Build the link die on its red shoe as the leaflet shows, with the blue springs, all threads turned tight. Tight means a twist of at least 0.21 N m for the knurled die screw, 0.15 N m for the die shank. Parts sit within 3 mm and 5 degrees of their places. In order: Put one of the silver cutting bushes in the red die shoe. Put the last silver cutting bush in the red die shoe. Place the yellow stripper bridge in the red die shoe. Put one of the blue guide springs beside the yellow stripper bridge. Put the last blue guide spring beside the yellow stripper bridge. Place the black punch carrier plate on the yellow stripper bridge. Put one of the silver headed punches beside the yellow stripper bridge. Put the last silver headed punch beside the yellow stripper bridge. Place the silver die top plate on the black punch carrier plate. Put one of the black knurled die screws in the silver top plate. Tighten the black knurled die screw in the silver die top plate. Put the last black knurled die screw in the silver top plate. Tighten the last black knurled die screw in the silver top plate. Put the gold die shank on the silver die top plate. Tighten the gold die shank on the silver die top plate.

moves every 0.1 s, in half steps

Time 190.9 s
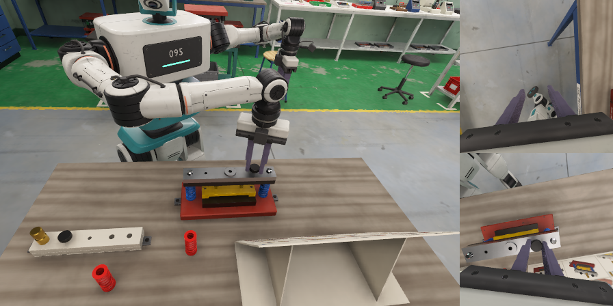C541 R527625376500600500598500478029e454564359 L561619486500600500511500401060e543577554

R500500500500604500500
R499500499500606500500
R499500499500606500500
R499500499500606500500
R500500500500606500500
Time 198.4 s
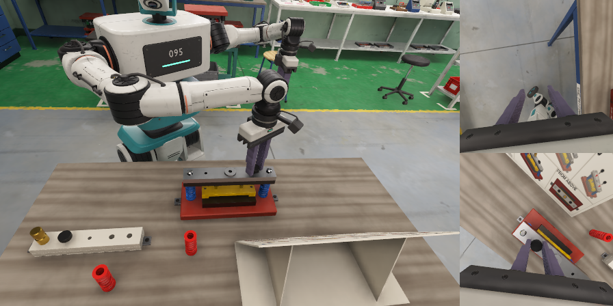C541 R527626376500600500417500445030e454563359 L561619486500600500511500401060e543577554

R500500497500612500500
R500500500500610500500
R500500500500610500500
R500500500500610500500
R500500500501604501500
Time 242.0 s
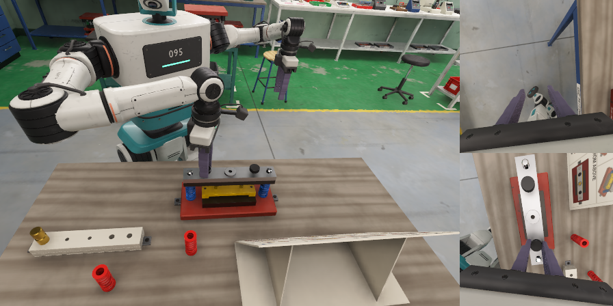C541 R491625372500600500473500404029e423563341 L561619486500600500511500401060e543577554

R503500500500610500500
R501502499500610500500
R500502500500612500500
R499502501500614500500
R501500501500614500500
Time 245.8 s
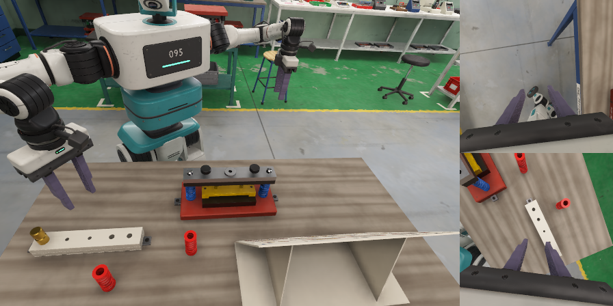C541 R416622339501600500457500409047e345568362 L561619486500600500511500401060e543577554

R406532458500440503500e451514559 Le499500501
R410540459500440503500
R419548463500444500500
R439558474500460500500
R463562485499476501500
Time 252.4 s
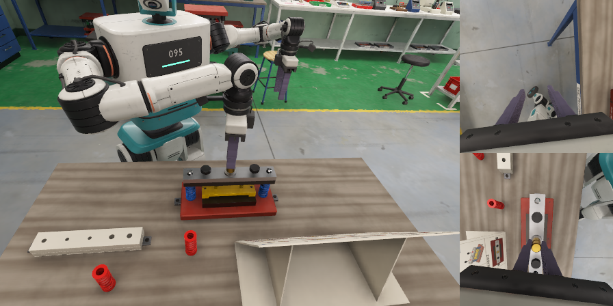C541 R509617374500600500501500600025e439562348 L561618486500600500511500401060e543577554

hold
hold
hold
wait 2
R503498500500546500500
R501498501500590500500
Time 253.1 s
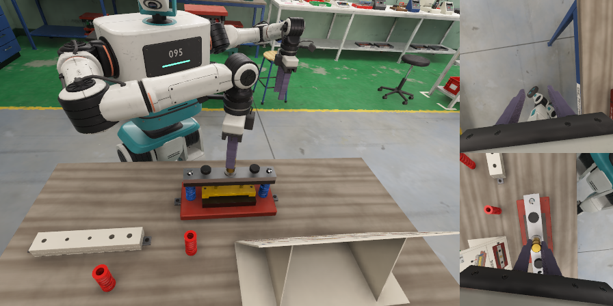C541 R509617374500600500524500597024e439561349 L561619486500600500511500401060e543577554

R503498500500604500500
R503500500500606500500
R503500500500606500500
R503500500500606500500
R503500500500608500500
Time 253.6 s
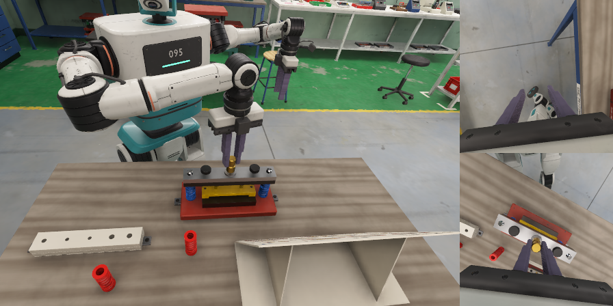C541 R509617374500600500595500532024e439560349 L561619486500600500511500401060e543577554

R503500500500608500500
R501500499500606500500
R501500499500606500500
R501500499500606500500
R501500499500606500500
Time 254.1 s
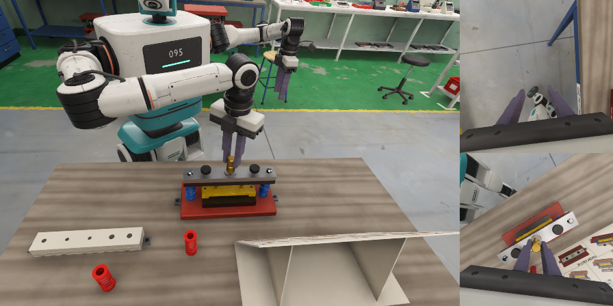C541 R509617374500600500578500437024e439559349 L561619486500600500511500401060e543577554

R501500499500606500500e499486501
R501500499500606500500
R500500500500606500500
R500500500500606500500
R500500500501606501500
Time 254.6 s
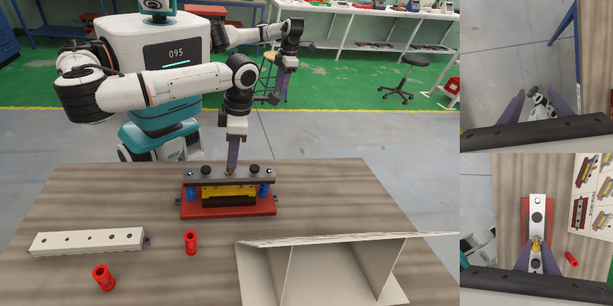C541 R509617374500600500489500401024e439557349 L561619486500600500511500401060e543577554

R500500500501606501500
R500500500500604500500
R500500500500604500500
R500500500501606501500
R500500500501606501500
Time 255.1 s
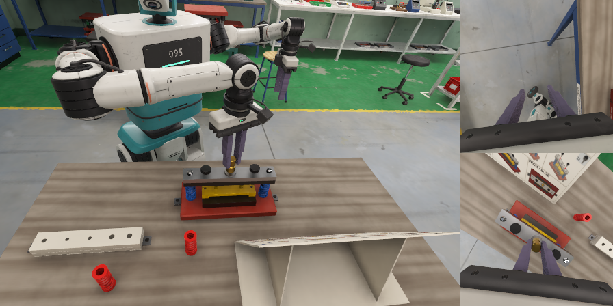C541 R509618374500600500411500455024e438555349 L561619486500600500511500401060e543577554

R500500500500606500500
R500500500500606500500e500486503
R501500501501606501500
R501500501500606500500
R501500501500606500500
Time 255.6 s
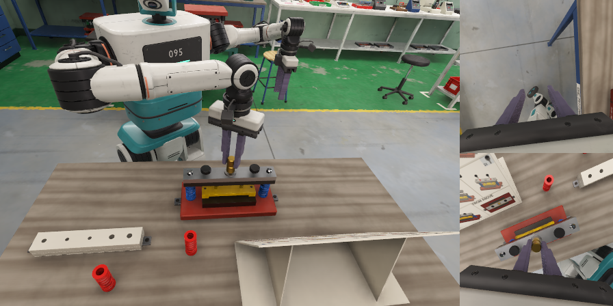C541 R509618374500600500409500542024e438551350 L561619486500600500511500401060e543577554

R501498501500598500500
R501496501500562500500
R501492501
R503490500
R503490500500500500500
hold
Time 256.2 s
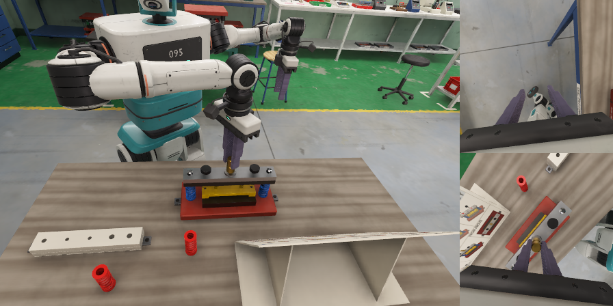C541 R509618374500600500439500579024e438550350 L561619486500600500511500401060e543577554

hold
R500498500
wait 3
R501496501500498500510
R503492500500488500508
R503492500500452500500
R501492501500416500500
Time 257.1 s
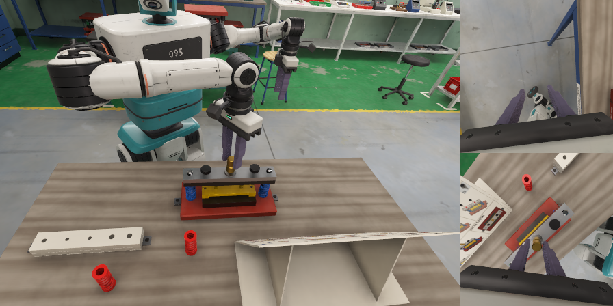C541 R509616374500600500427501568032e438550350 L561619486500600500511500401060e543577554

R499502501501398501500
R499502499500396500500
R501500499500396500500
R500500500500396500500
R500502500500396500500
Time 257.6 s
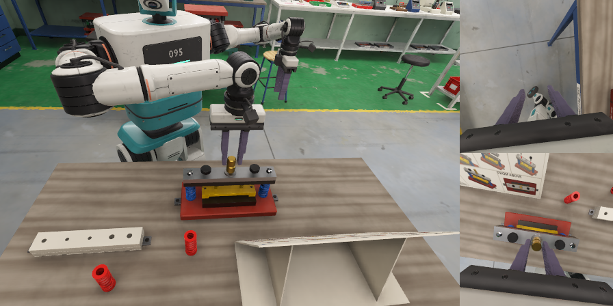C541 R509616374500600500402500478032e438554349 L561619486500600500511500401060e543577554

R500500500500396500500
R501500501500396500500
R501500501500394500500
R500500500501394499500
R500500500501396499500
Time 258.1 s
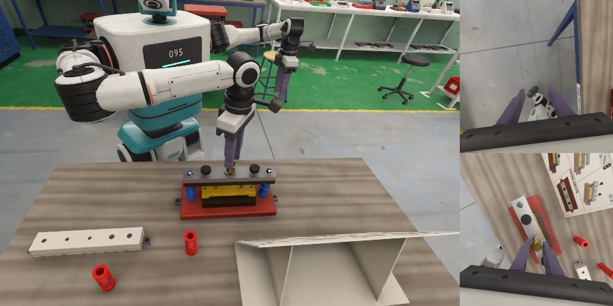C541 R509616374500600500465500406032e439556349 L561619486500600500511500401060e543577554

R499500501500396500500
R499500501500396500500
R500500500500396500500
R501500499500396500500
R500500500500396500500
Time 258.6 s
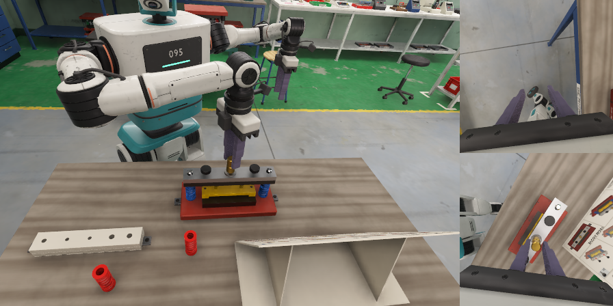C541 R509616374500600500558500419032e439559349 L561619486500600500511500401060e543577554

R499500501500396500500
R500500500501396499500
R500500500501396499500e500498500
R500500500500396500500
R500500500500396500500
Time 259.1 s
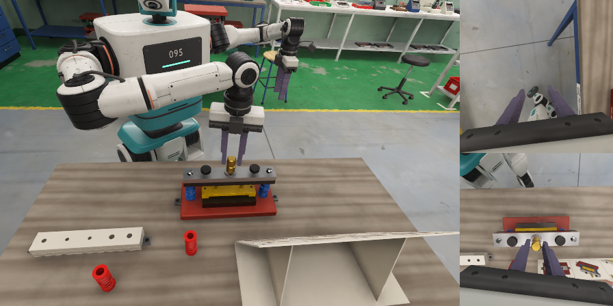C541 R509616374500600500600500504032e439560349 L561619486500600500511500401060e543577554

R500500500500396500500
R501500499500396500500
R500500500500394500500
R500500500500394500500
R500500500500396500500
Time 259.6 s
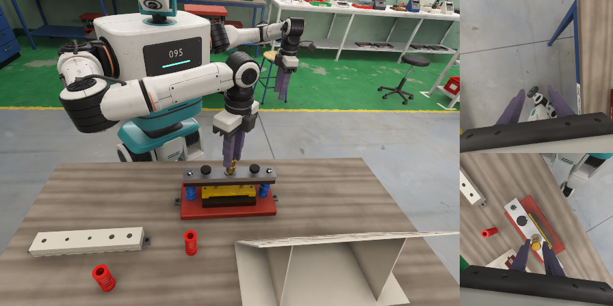C541 R509616374500600500551500586032e440561349 L561619486500600500511500401060e543577554

R500500500500404500485
R500500500500442500500
R500500500500490500500
R500500500500544500500
R500500500499584499500
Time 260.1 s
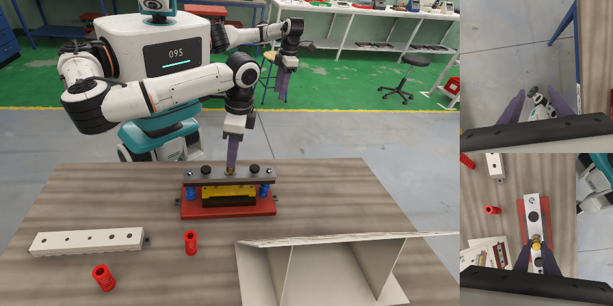C541 R509617374500600500523500597025e440562349 L561619486500600500511500401060e543577554

R500500500500602500492
R500500500500606500500
R500500500500606500500
R500500500500604500500
R501500501500604500500
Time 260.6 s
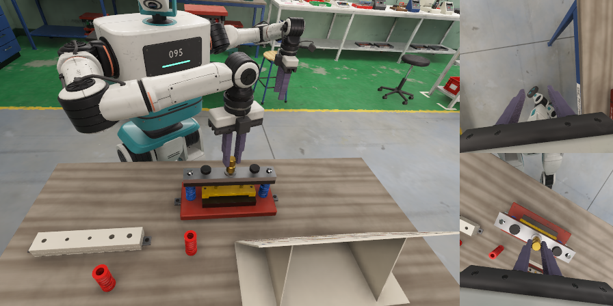C541 R509617374500600500593500535024e439561349 L561619486500600500511500401060e543577554

R501500501500606500500e497490500
R501500501500606500500
R501500501501604501500
R501500501501604501500
R501500501500604500500
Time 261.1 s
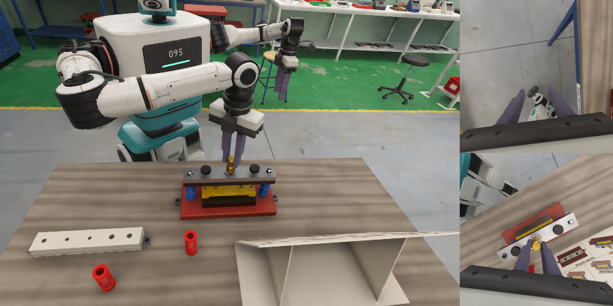C541 R509617374500600500581500441025e439559349 L561619486500600500511500401060e543577554

R501500501500606500500
R503500500500606500500
R503500500500604500500
R503500500500604500500
R503500500500606500500e500484503
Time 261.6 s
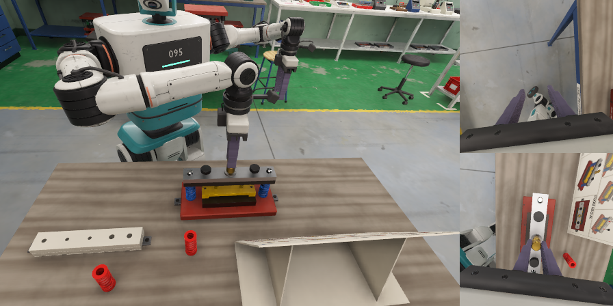C541 R509617374500600500495500400024e439558349 L561619486500600500511500401060e543577554

R503500500500606500500
R503500500500604500500
R503500500500604500500
R503500500500606500500
R501500499500606500500
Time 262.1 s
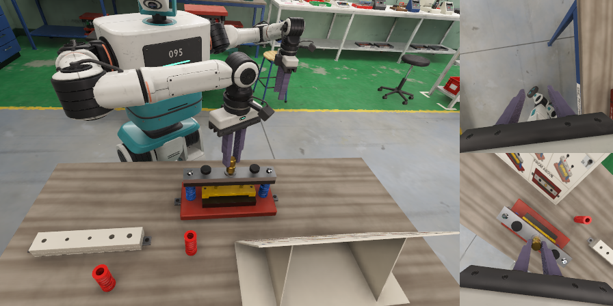C541 R509617374500600500414500450024e438554349 L561619486500600500511500401060e543577554

R501500499500604500500
R501500499500604500500
R501500499500606500500
R501500499500606500500
R501500499500604500500
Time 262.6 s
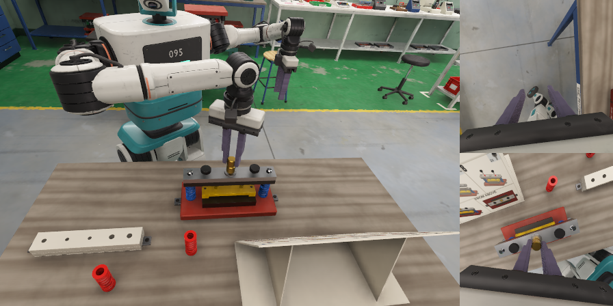C541 R509617374500600500411500545024e438552350 L561619486500600500511500401060e543577554

R501500499500598500500
R501500499500562500500
hold
hold
R500500500500500500500
hold
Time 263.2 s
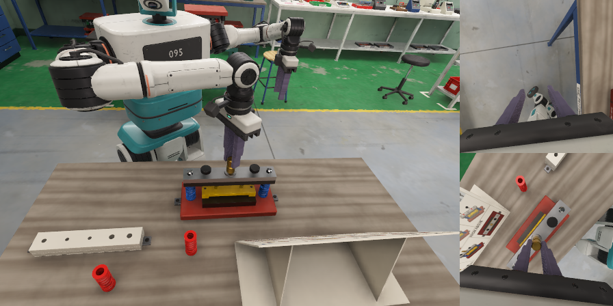C541 R509617374500600500441500581024e438551350 L561619486500600500511500401060e543577554

hold
R500500500500498500510
R500500500500488500508
R500500500500452500500
R500500500500416500500
R501500499500398500500
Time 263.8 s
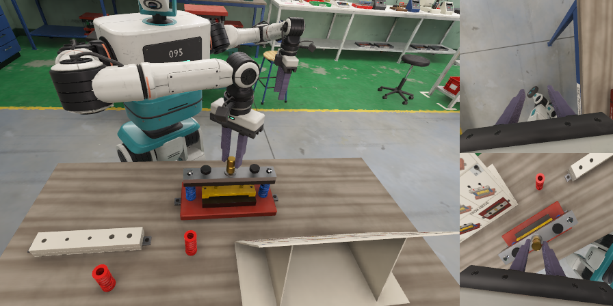C541 R509617374500600500412500547032e438552350 L561619486500600500511500401060e543577554

R500500500500394500500
R500502500500394500500
R500502500500396500500
R500500500500396500500
R500500500500396500500
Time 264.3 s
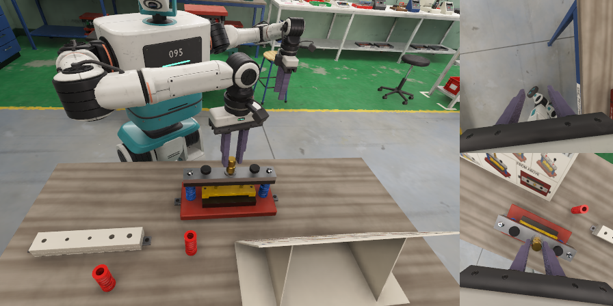C541 R509617374500600500412500452032e439555349 L561619486500600500511500401060e543577554

R500500500500394500500e500500500
R500500500500394500500
R500500500500396500500
R500500500500396500500
R500500500501394499500
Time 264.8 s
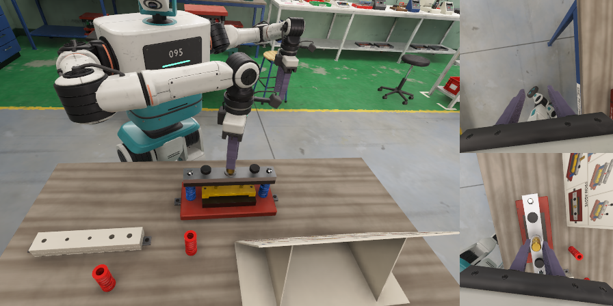C541 R509617374500600500492500400032e439556349 L561619486500600500511500401060e543577554

R499500501501394501500
R500500500500396500500
R501500499500396500500
R500500500500396500500
R500500500500396500500
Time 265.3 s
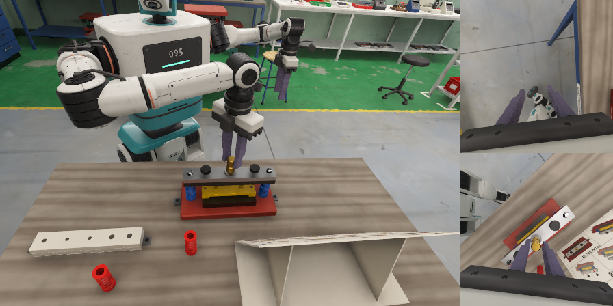C541 R509617374500600500579500439032e439559349 L561619486500600500511500401060e543577554

R499500501500394500500
R500500500500394500500
R500500500500396500500
R500500500500396500500
R500500500500394500500
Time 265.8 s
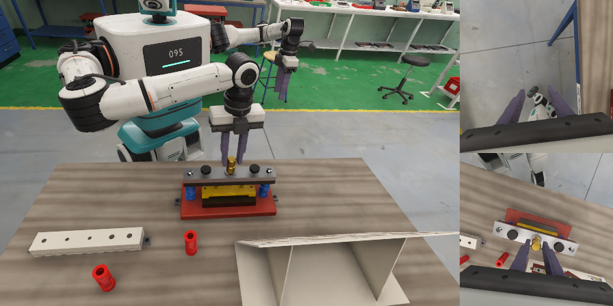C541 R509617374500600500594500533032e439561349 L561619486500600500511500401060e543577554

R500500500500394500500
R500500500500396500500
R500500500500396500500
R500500500500396500500
R500500500500402500485
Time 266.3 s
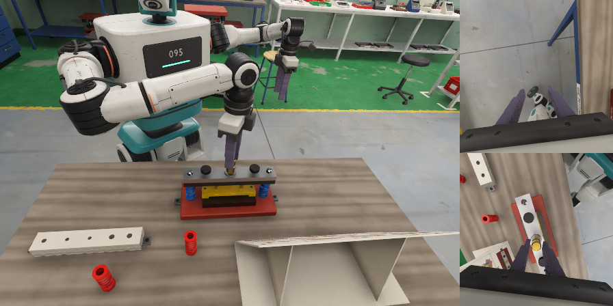C541 R509617374500600500525500597032e440562349 L561619486500600500511500401060e543577554

R500500500500440500500
R500500500500490500500
R500500500500544500500
R500500500500584500500
R500500500500602500500
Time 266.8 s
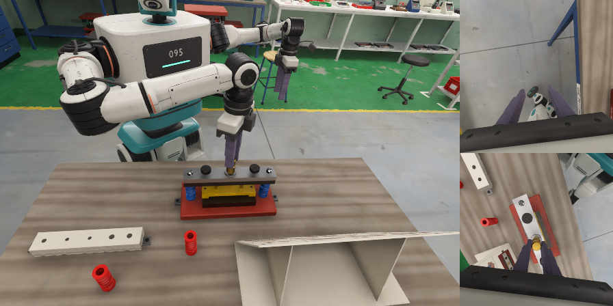C541 R509617374500600500540500592024e440562349 L561619486500600500511500401060e543577554

R500500500499606501500e499486501
R500500500500606500492
R500500500500604500500
R501500501500604500500
R501500501500606500500
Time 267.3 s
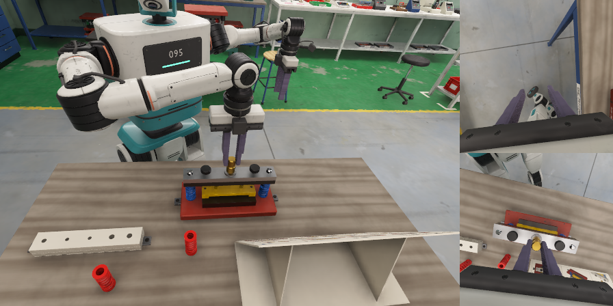C541 R509617374500600500600500507024e439560349 L561619486500600500511500401060e543577554

R501500501500606500500
R501500501500604500500
R501500501501604501500
R501500501501604501500
R501500501500606500500
